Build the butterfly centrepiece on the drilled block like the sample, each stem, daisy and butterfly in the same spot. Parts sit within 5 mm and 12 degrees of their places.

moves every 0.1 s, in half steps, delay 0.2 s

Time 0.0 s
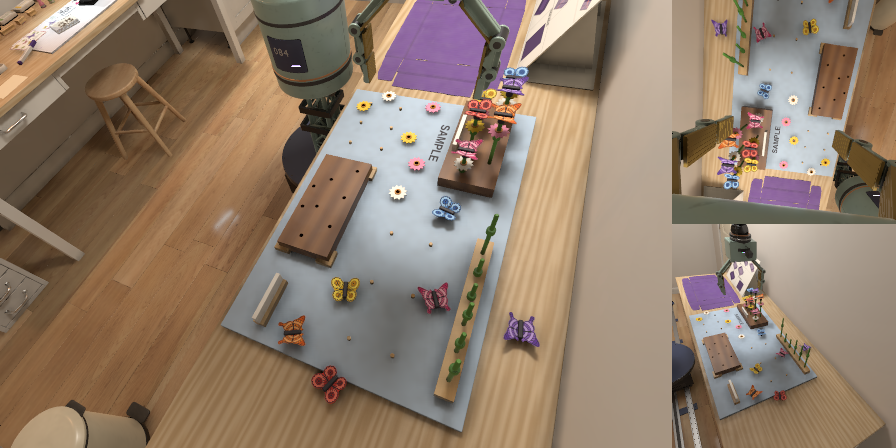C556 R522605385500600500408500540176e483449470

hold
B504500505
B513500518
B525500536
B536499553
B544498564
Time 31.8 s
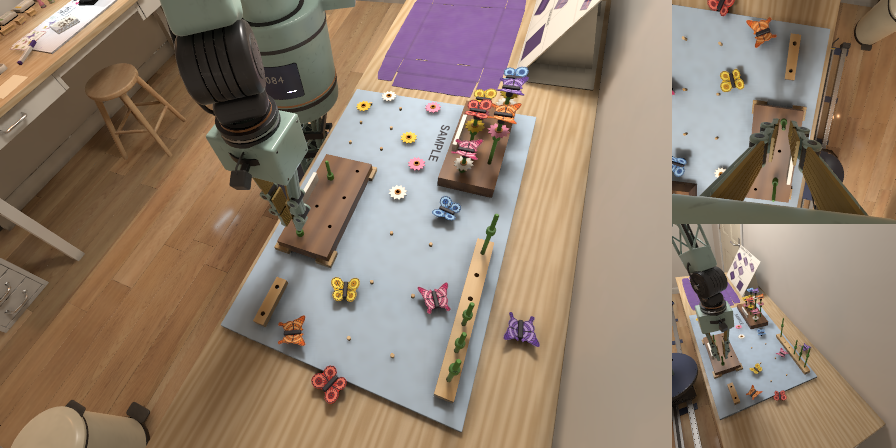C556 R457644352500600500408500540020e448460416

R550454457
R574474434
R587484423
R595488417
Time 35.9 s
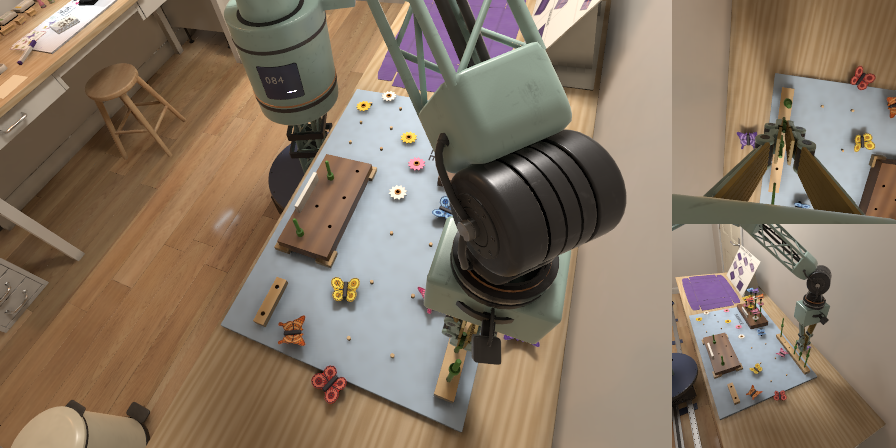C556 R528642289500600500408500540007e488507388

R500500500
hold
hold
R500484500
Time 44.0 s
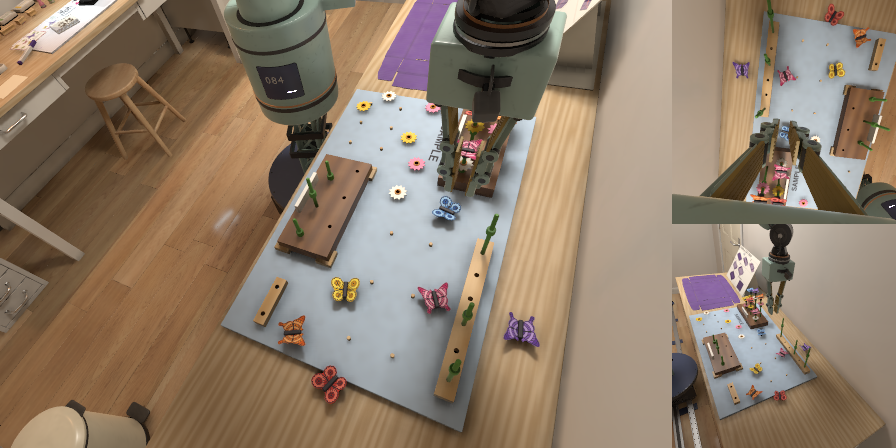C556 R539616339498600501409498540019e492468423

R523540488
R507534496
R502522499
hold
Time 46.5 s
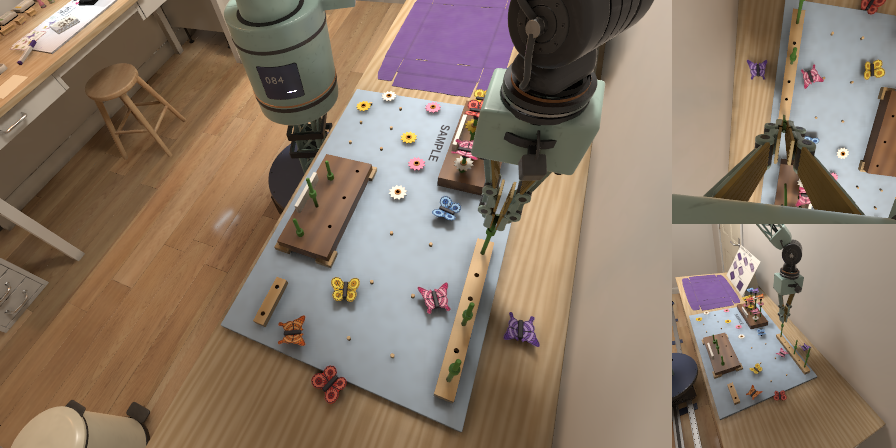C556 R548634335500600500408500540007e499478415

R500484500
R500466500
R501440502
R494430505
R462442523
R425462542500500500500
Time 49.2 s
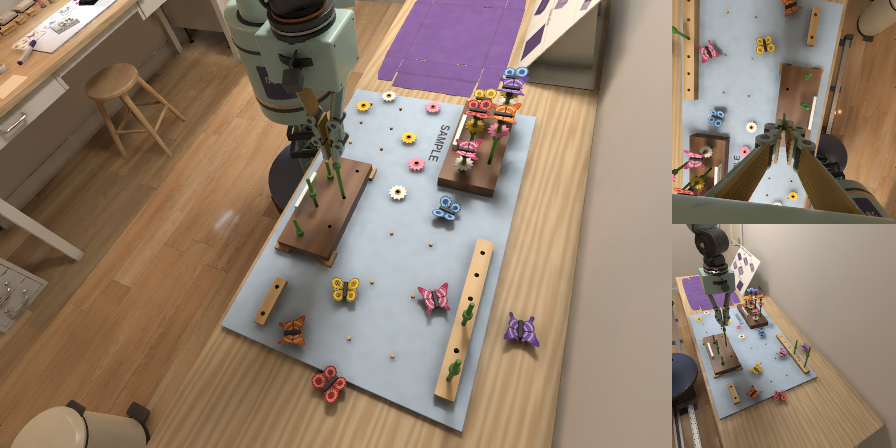C556 R481625374500600500408500540007e460445441

R501502502
R503504501
R503506501
R500508500
R498510501
R500510500
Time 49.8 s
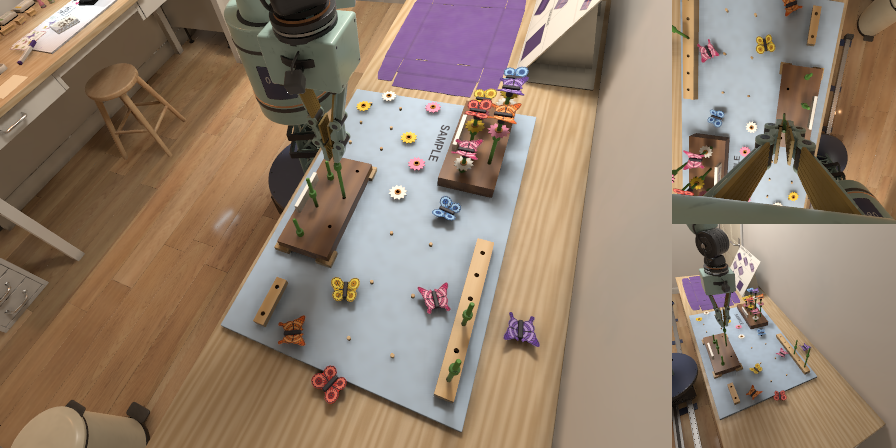C556 R481626374500600500408500540007e460445440

R500510500
R500510500
R500512500
R500510500
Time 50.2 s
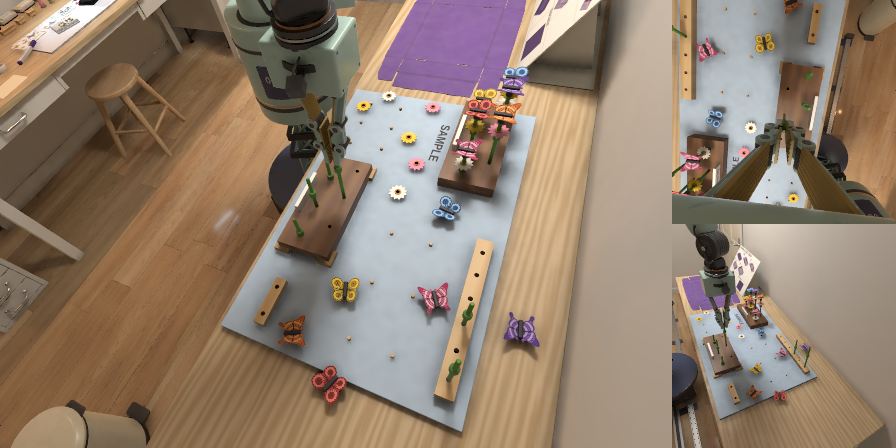C556 R481628374500600500408500540007e460446439

R500510500
R500510500
R500510500
R500510500
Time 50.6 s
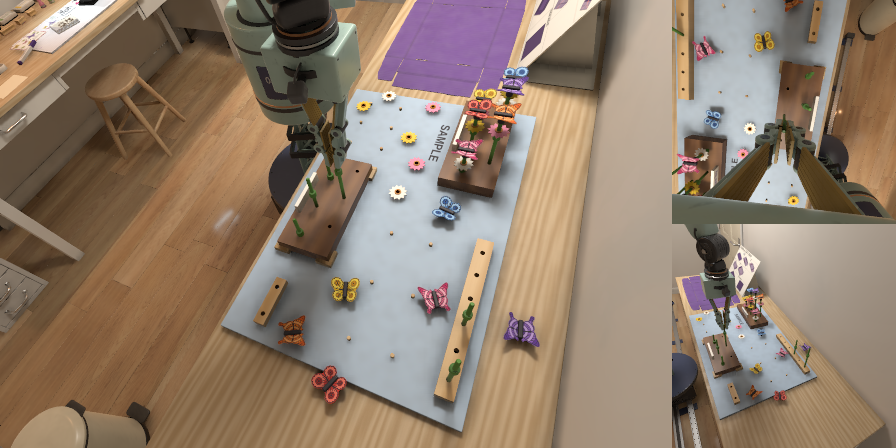C556 R481630374500600500408500540007e461448437

R500506500
hold
hold
R500502500500500500513
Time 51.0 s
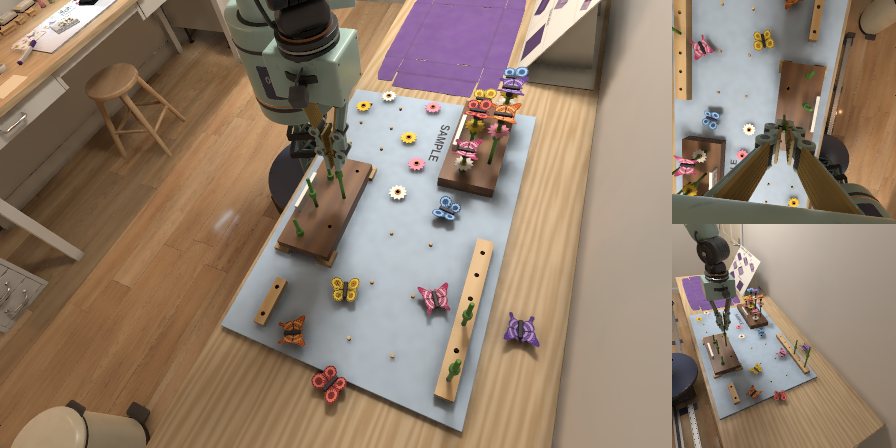C556 R481632374500600500408500540007e461448436

hold
hold
hold
R500496500
R500484500
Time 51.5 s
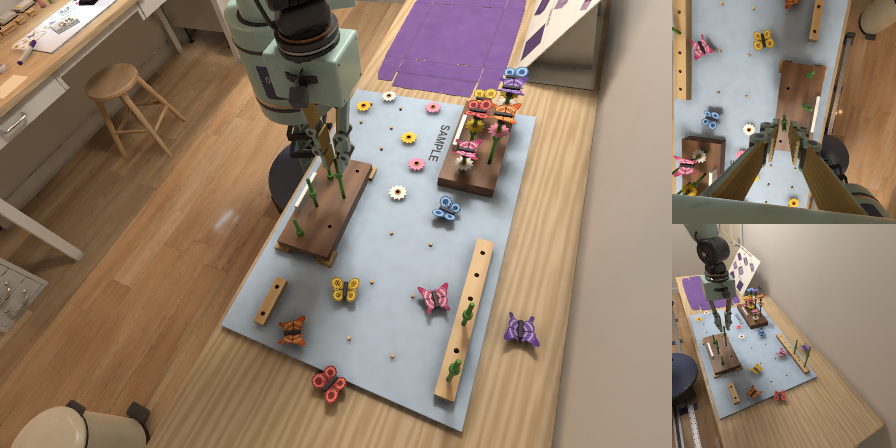C556 R481632374500600500408500540020e461448436

R500466500
R500442500
R504430496
R522440469
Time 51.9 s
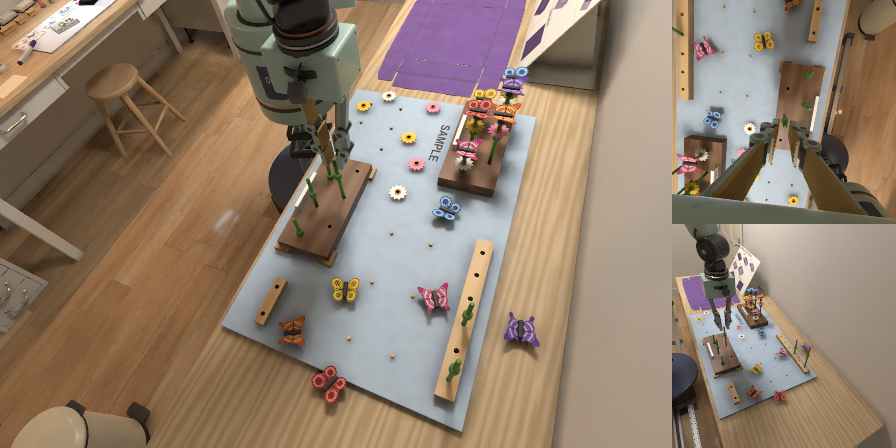C556 R481627374500600499408500540020e460445441

R544466436
R564494408
R574508396
R578516392
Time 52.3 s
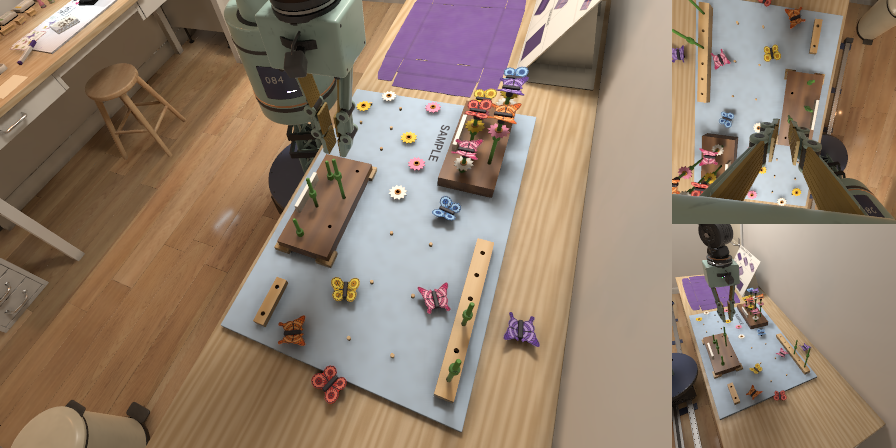C556 R487617366500600500408500540020e462446440

R579518389
R579518389
R581518388
R579520389
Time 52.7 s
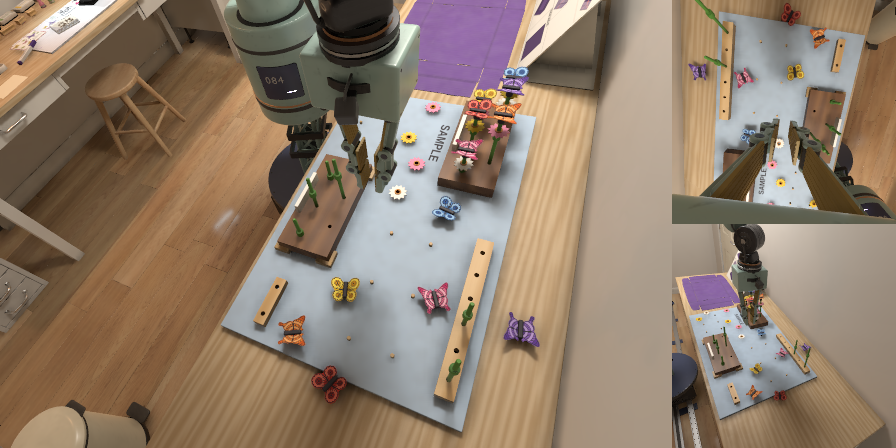C556 R503619344499600502409498540020e472459424

R578518387
R579518389
R578520392
R568528404
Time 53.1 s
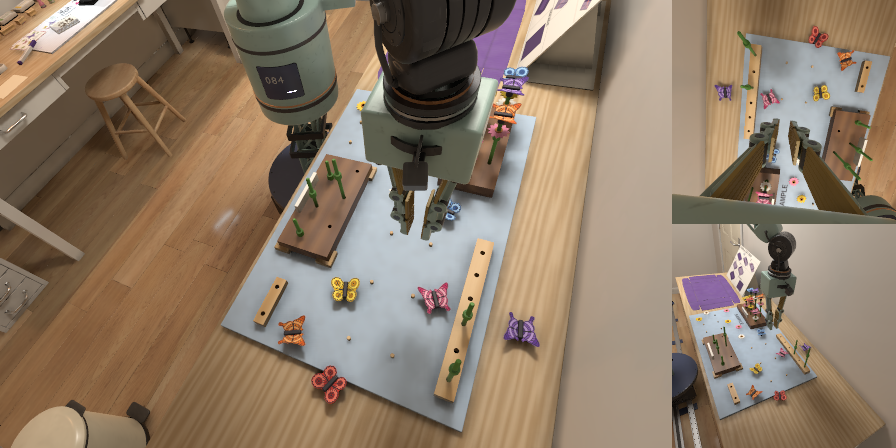C556 R517621324499600502409498540020e480471413

R557534421
R535540449
R520542472
R506534490
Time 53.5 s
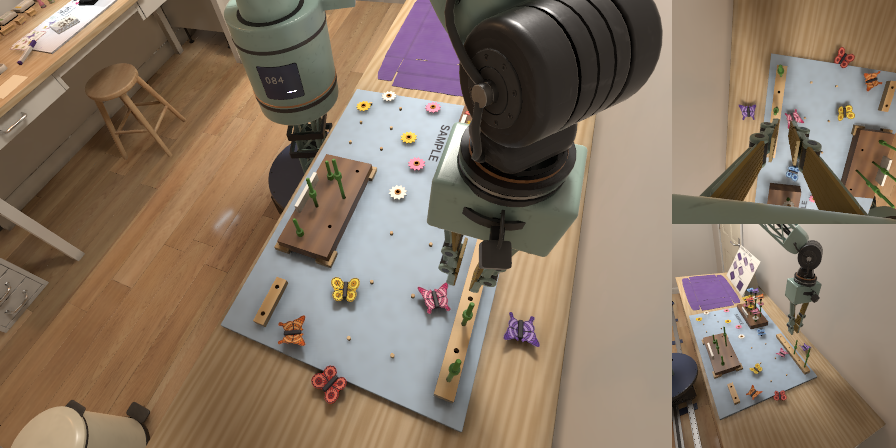C556 R531626304499600502409498540020e488490400

R503522496
R500510500
R500504500
hold
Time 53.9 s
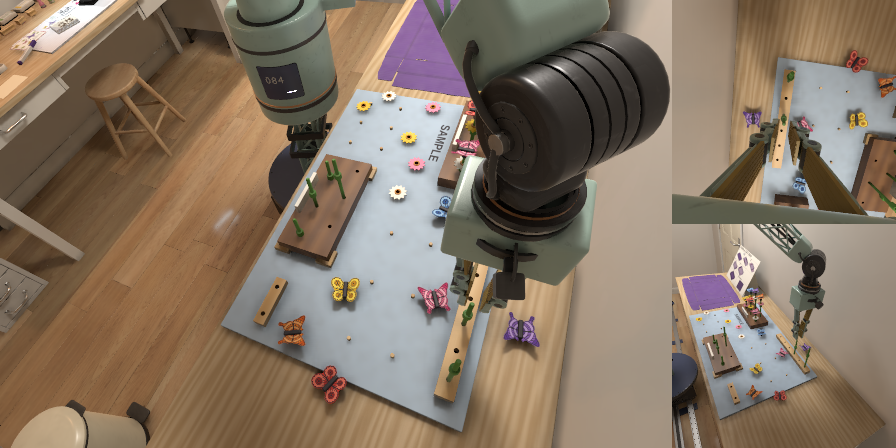C556 R533633301500600501408499540020e490495396

hold
hold
R500512500
R500522500
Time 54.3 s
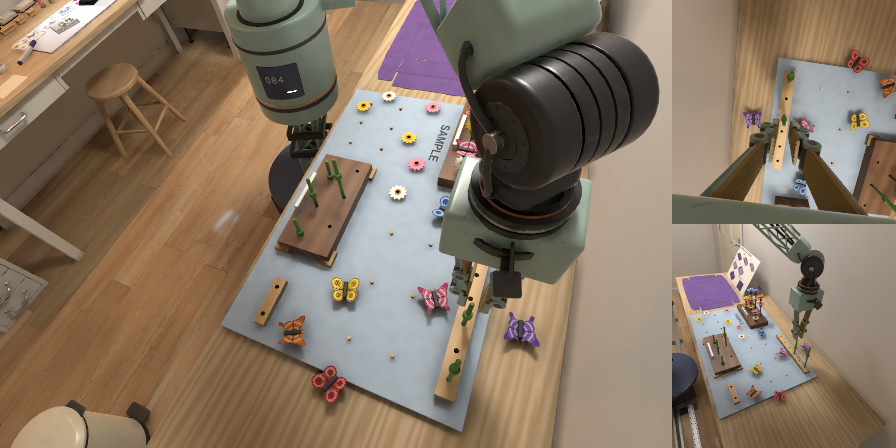C556 R533633301500600500408500540020e490495397

R500530500
R500530500
R500528500
R500526500
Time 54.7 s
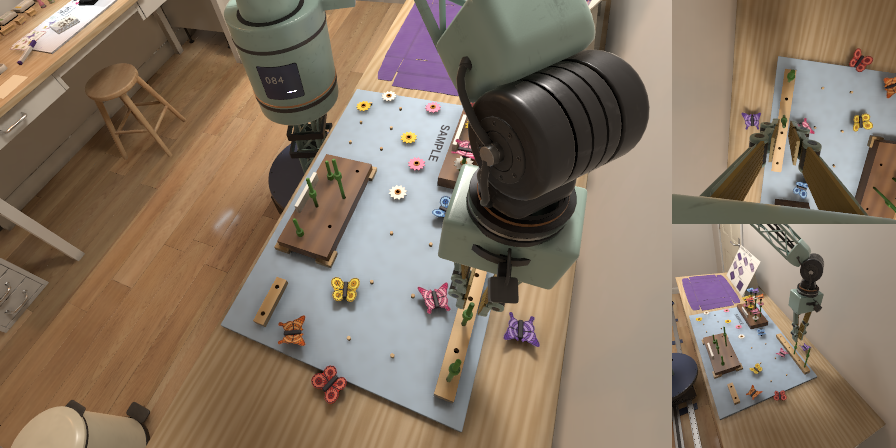C556 R533637301500600500408500540020e491497395

R500516500
R500510500
hold
hold
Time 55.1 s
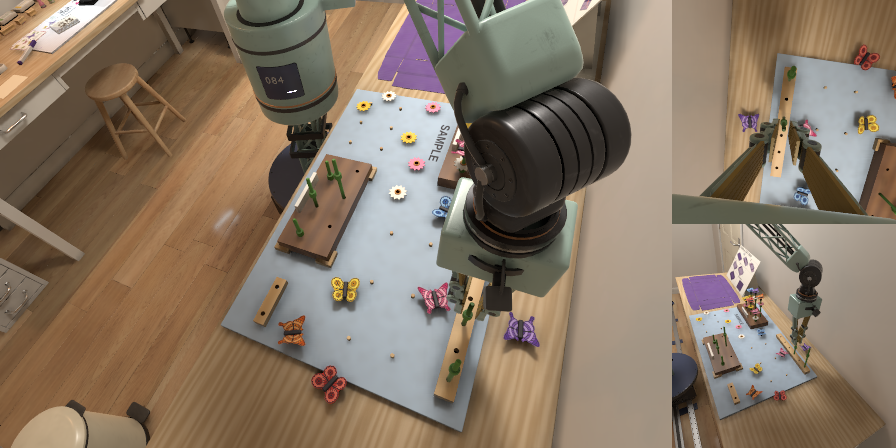C556 R533642301500600500408500540020e491499394

hold
R500500500500500500487
hold
hold
hold
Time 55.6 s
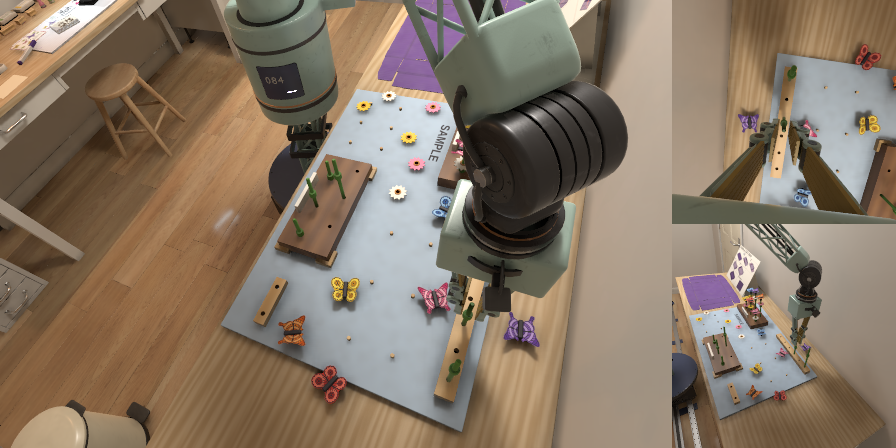C556 R533643301500600500408500540019e491499394

hold
hold
R500500500500500500497
hold
hold
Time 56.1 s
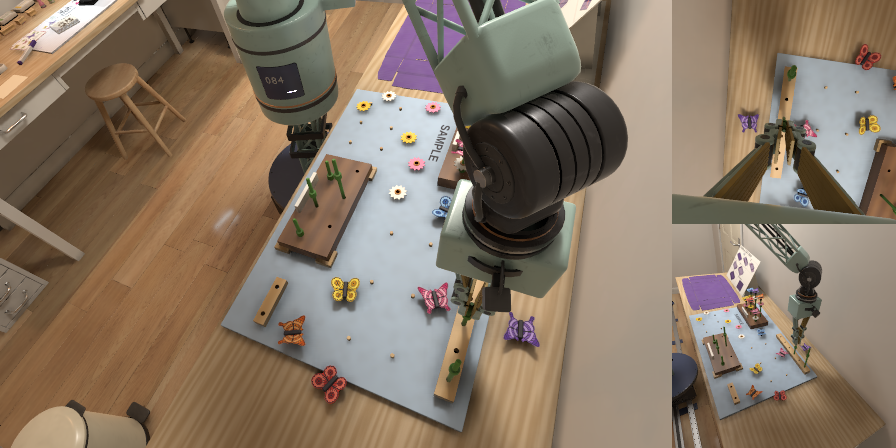C556 R533643301500600500408500540007e491499394

R500484500
R500466500
R500442500
R498432505
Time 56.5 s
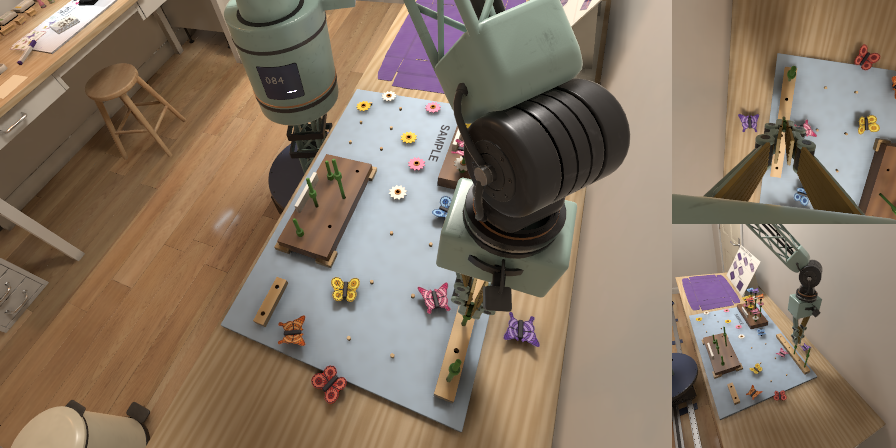C556 R533641301500600500408500540006e491498395

R482442536
R466460571
R453480599
R448490611
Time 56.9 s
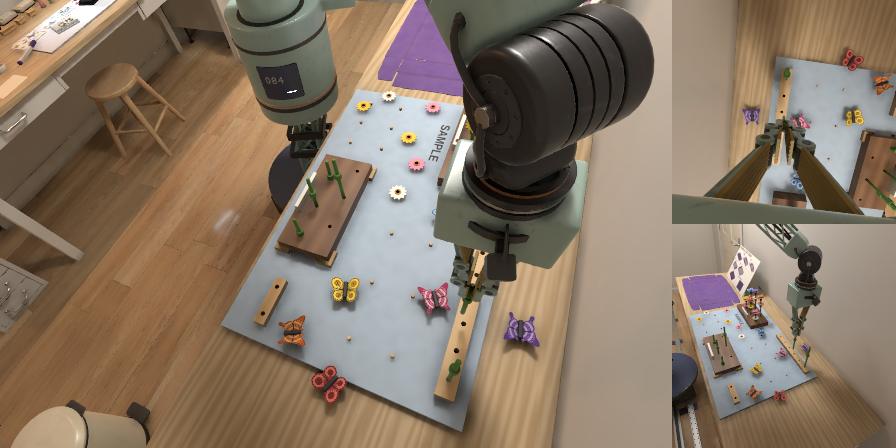C556 R530628308500600499408501540006e487486403

R442494618
R441494619
R442496621
R443496620
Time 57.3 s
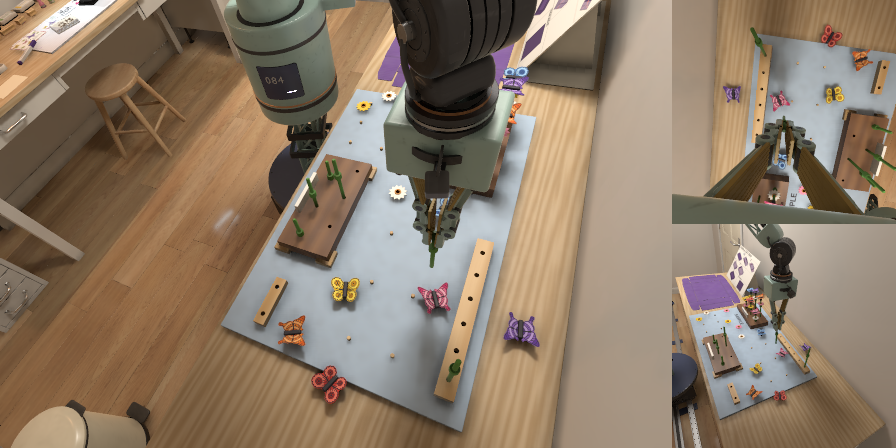C556 R518626331501600497408502540006e480467417

R442496618
R441496619
R441498619
R442496621
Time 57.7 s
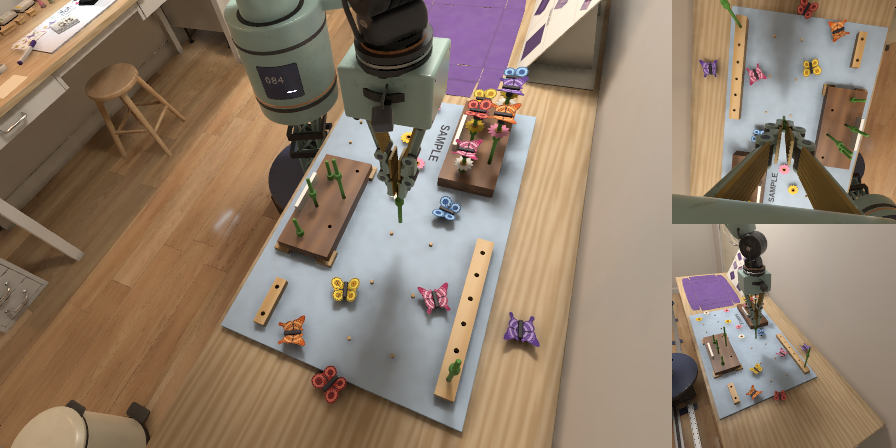C556 R506626356501600497409502540006e473454432

R442496618
R445498614
R452508597
R462522577
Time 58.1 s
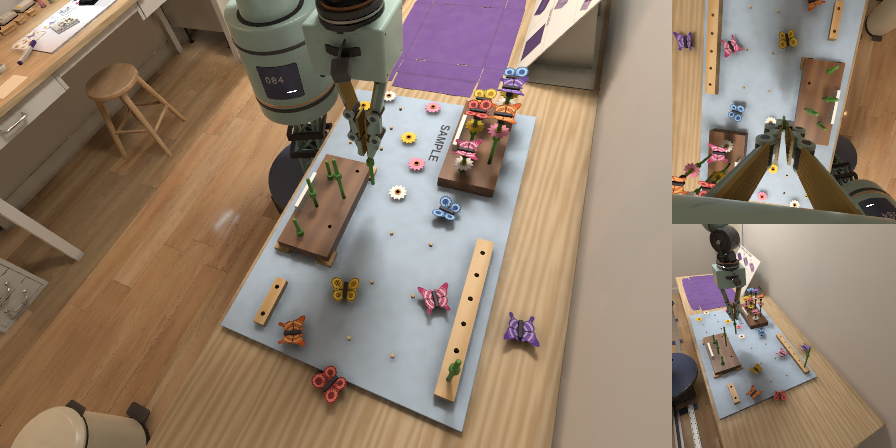C556 R495625381501600497409502540006e467444445

R475534548
R487538527
R496532509
R500522500
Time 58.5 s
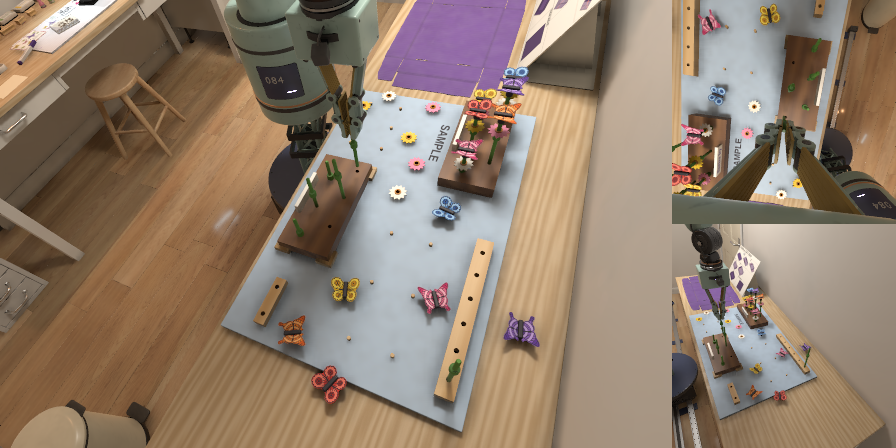C556 R489631392501600498408501540006e466443447

hold
hold
hold
hold
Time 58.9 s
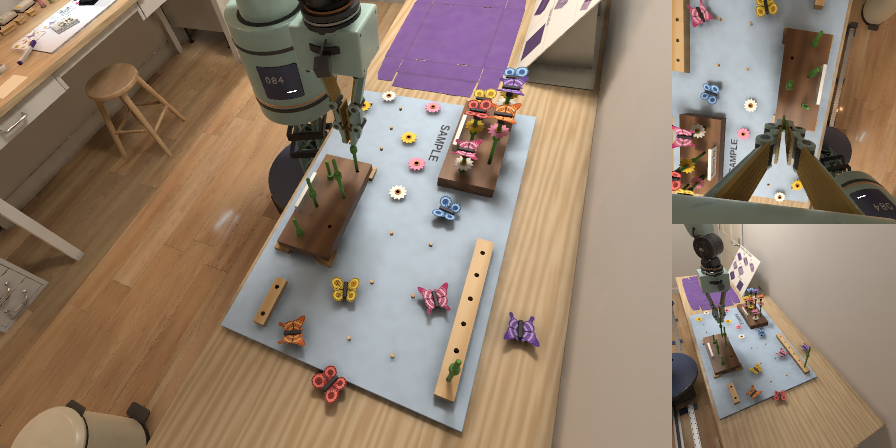C556 R489634392500600500408500540006e467445444

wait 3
R501502502
R500504504
R499508503
R500510500
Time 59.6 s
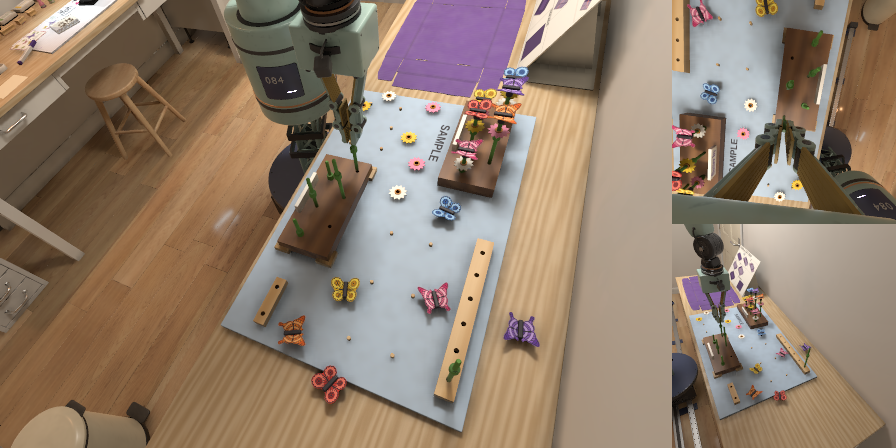C556 R489634393500600500408500540006e467445444

R500510500
R501510502
R500510500
R500512500
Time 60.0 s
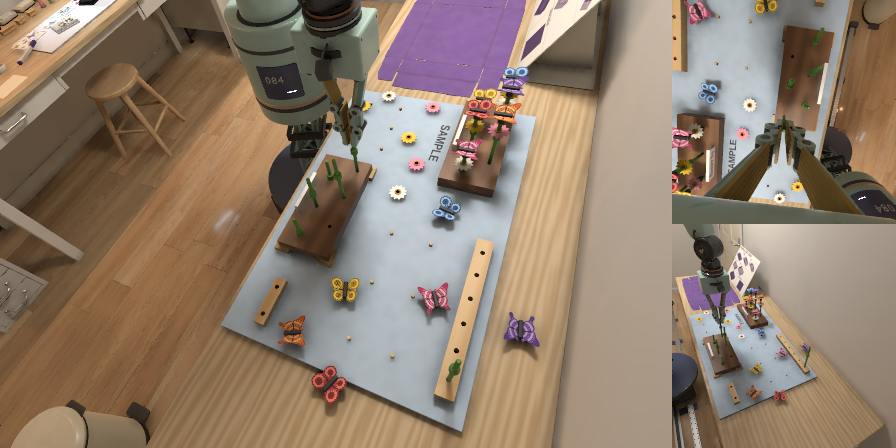C556 R489636393500600500408500540006e468446442

R500510500
R500510500
R500510500
R500510500
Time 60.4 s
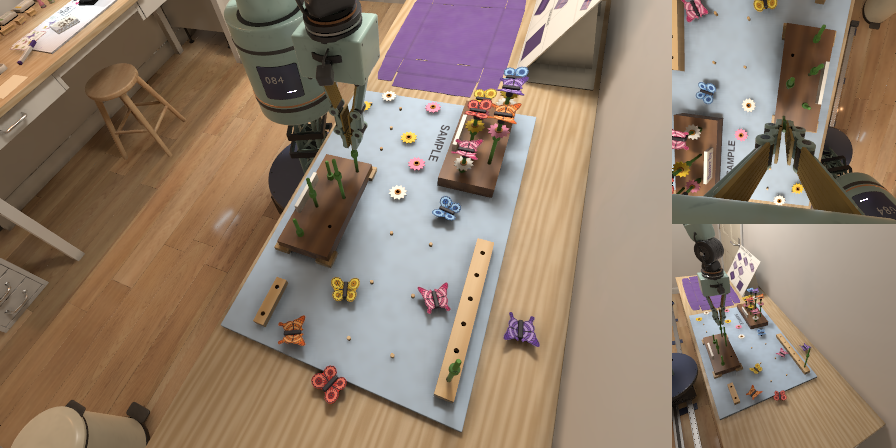C556 R489638393500600500408500540006e468447441

R500510500
R500510500
R498508501
hold
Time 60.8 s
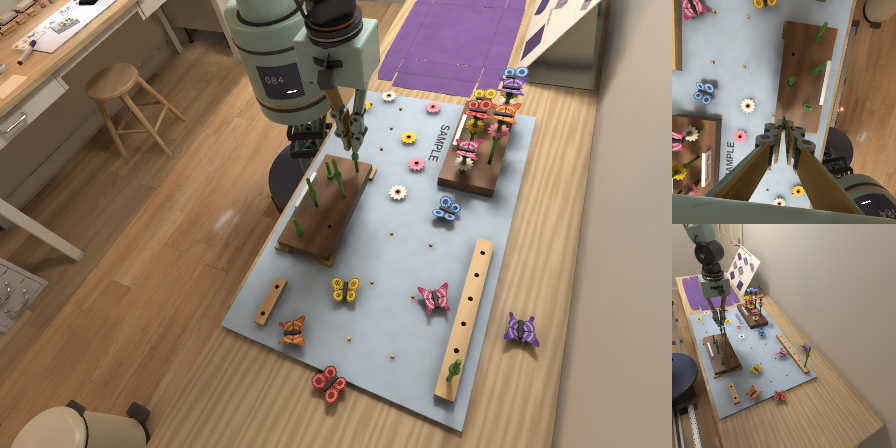C556 R489640393500600500408500540006e469449438

R500502500
hold
hold
R500502500500500500513
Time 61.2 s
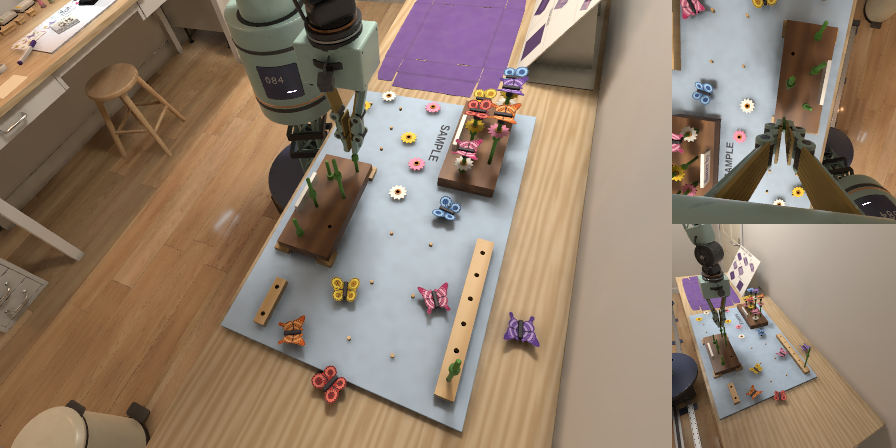C556 R489641393500600500408500540006e469449438

hold
hold
hold
hold
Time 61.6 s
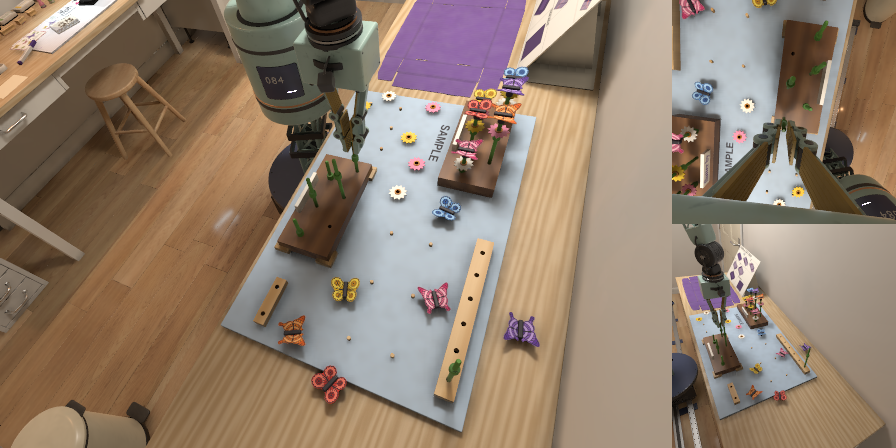C556 R489641393500600500408500540019e470449438

hold
R500490500
R500476500
R500454500
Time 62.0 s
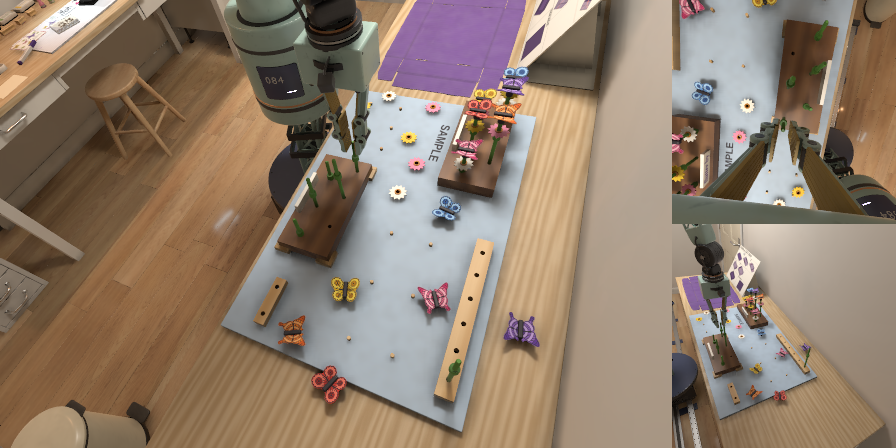C556 R489640393500600500408500540019e469449438

R500432500
R507430479
R519448439
R531472400
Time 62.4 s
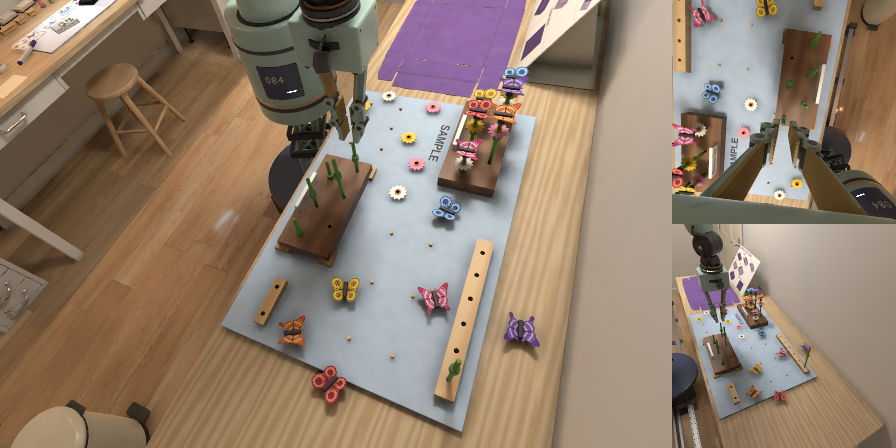C556 R489628392500600499408501540019e465442448

R536484379503500501500
R539488371
R539492367
R539492367
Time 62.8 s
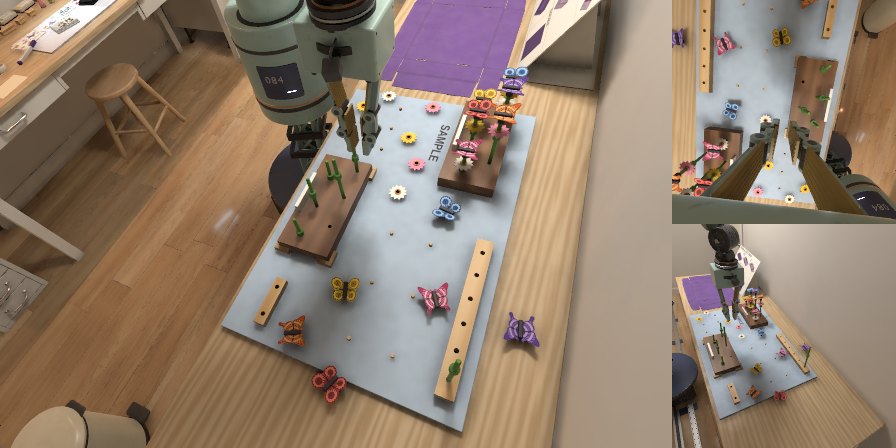C556 R496623369500600501408499540019e468448438

R539492367
R539494367
R540492369
R540492369
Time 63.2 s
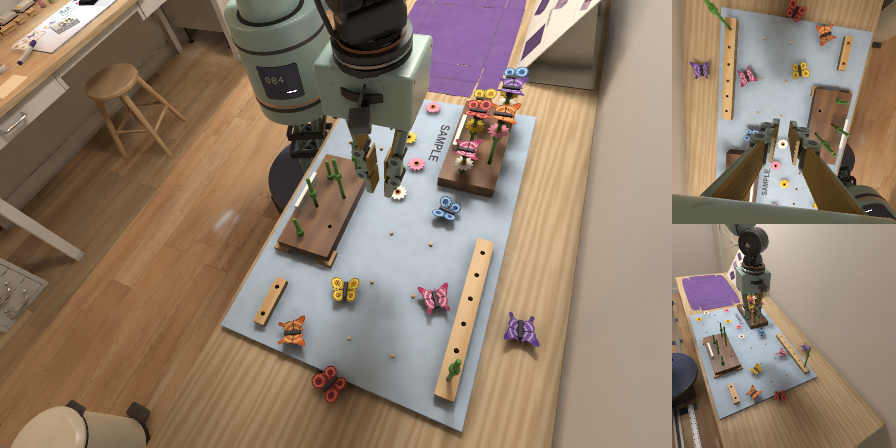C556 R504620342499600502408498540019e472459424

R539494367
R539494367
R541494366
R541492370
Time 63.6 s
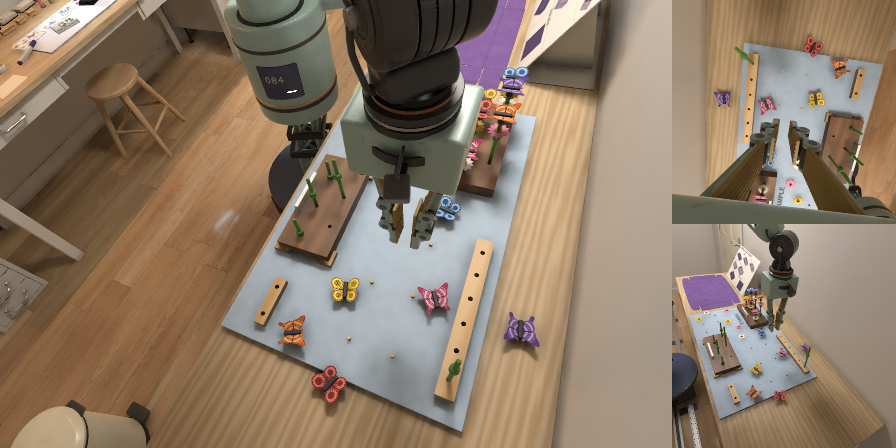C556 R512618315499600503408498540019e477474408

R539494371
R535502382
R530516398
R523530424
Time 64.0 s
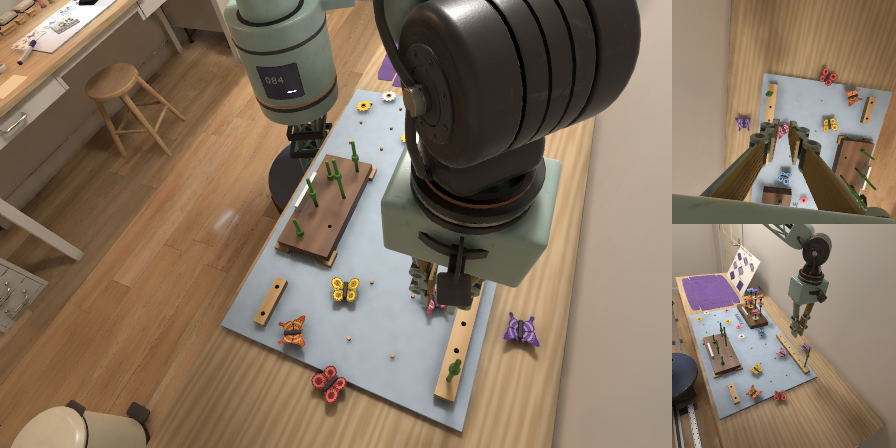C556 R520616289499600503408498540019e482496393

R514542451
R508542476
R502530490
R501518497
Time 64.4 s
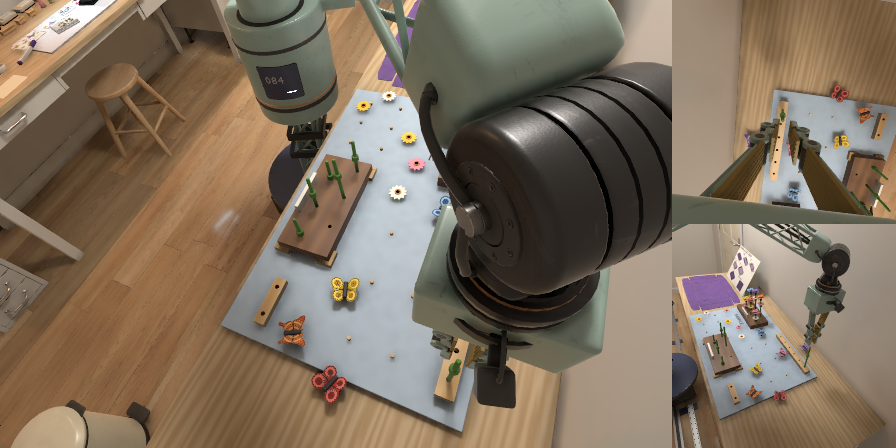C556 R523623278499600502408499540019e484510385

hold
hold
hold
R500502500
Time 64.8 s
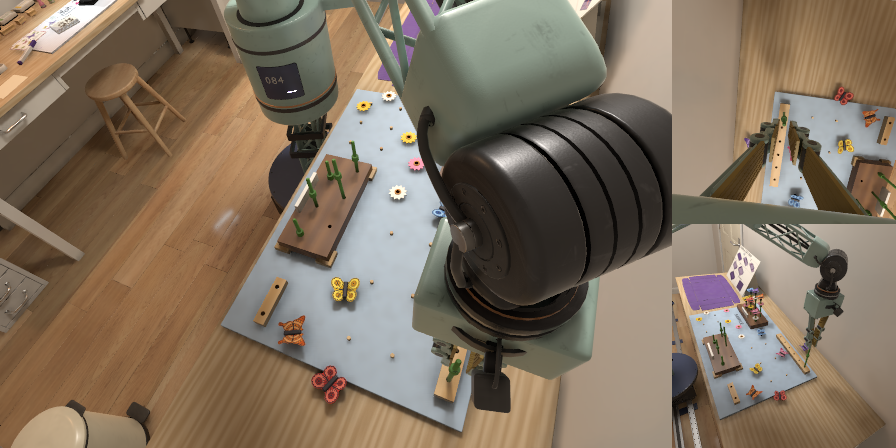C556 R523625278500600500408500540019e484510385

hold
hold
hold
R500510500
R498520501
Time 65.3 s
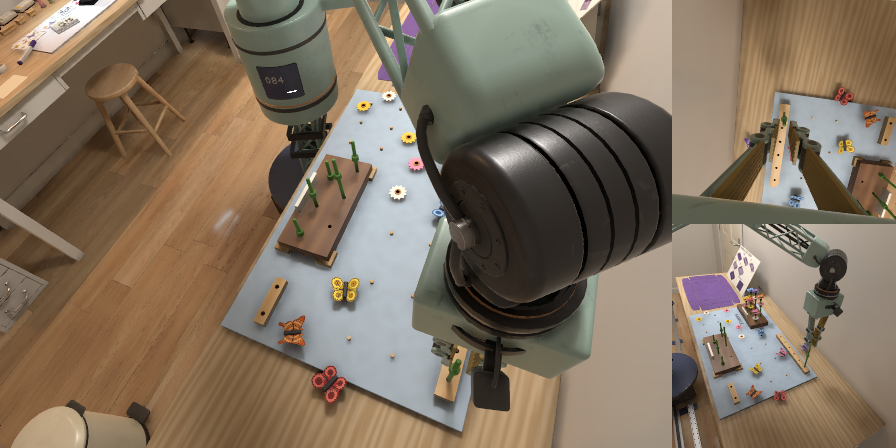C556 R523625278500600500408500540019e484510385

R498528501
R500528500
R500526500
R500522500
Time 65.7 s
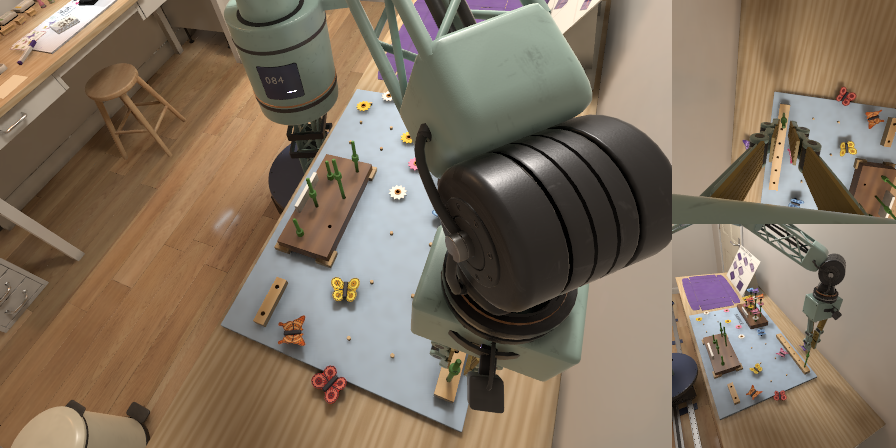C556 R523630278500600500408500540019e484511384

R500514500
R502508499
R500504500
R500502500
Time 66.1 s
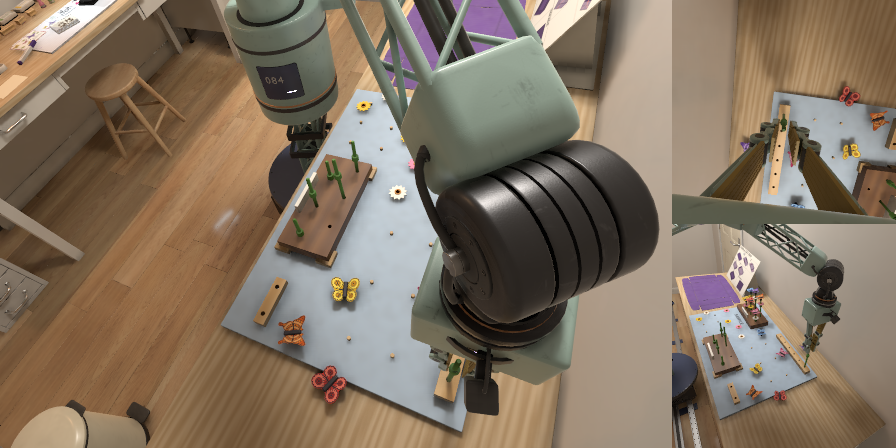C556 R523633278500600500408500540019e484513383

R500500500500500500487
hold
hold
hold
hold
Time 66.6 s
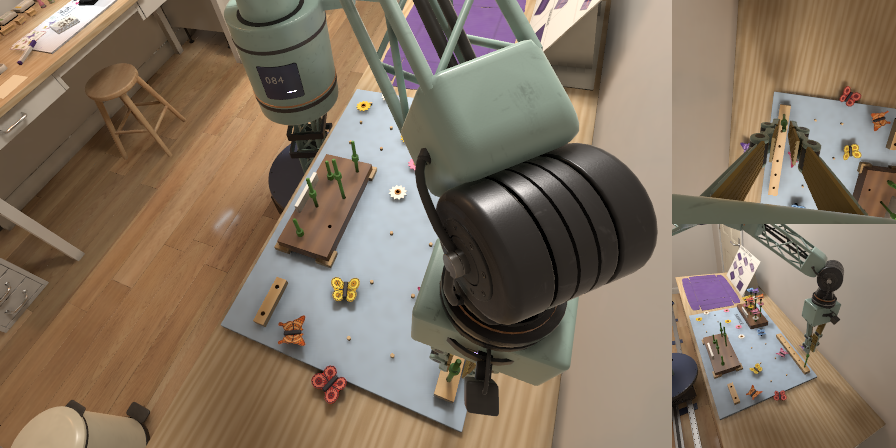C556 R523634278500600500408500540014e485513383

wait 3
R500484500
R500466500
R500440500
R496430504
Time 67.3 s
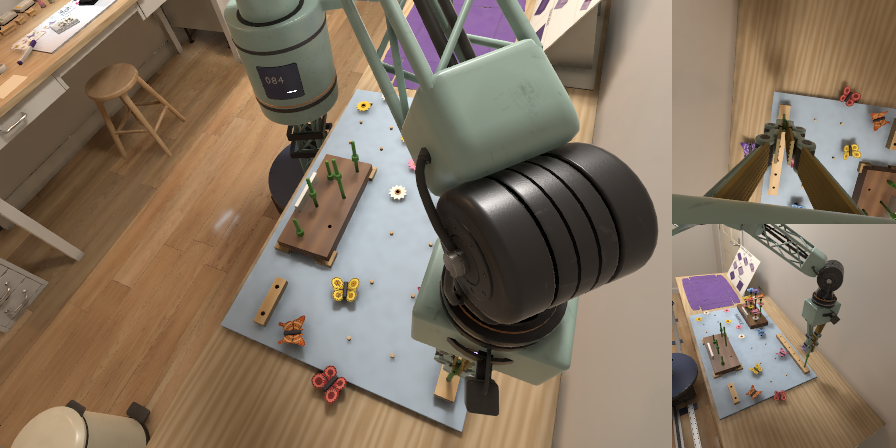C556 R523632278500600500408500540007e484511384

R478440536
R454464570
R438480596
R430488606
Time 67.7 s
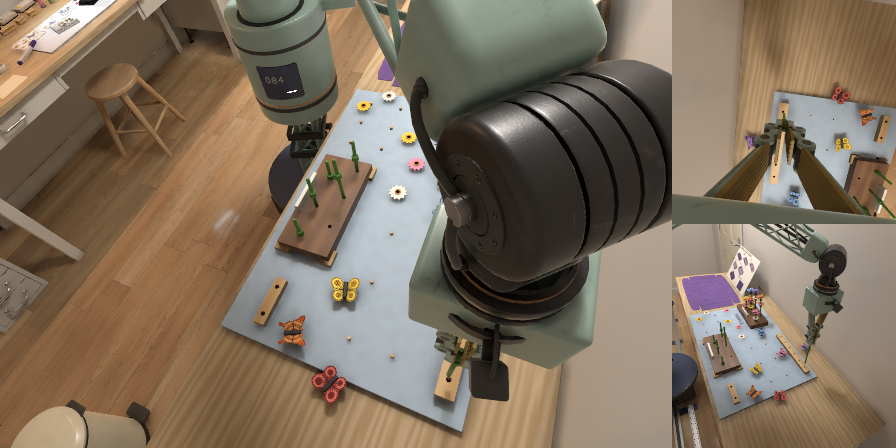C556 R520620282500600500408500540007e481498391

R427492614
R425492615
R425494615
R425496615
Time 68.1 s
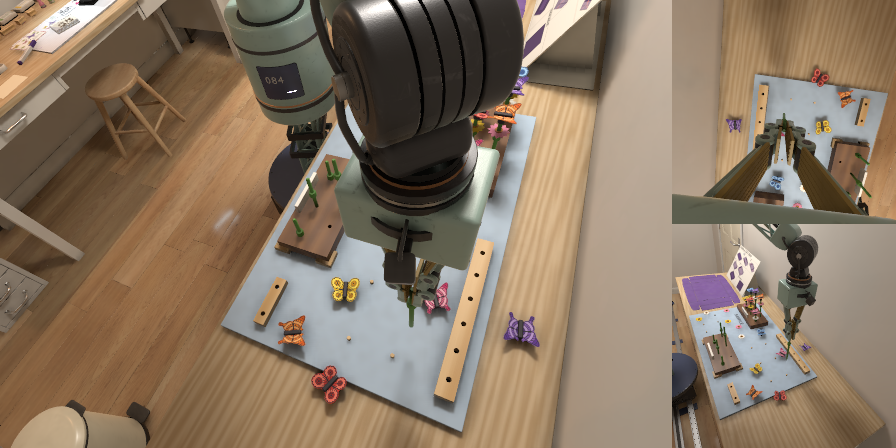C556 R506618305501600498408502540007e471474407

R427494614
R427494614
R425494615
R426496613
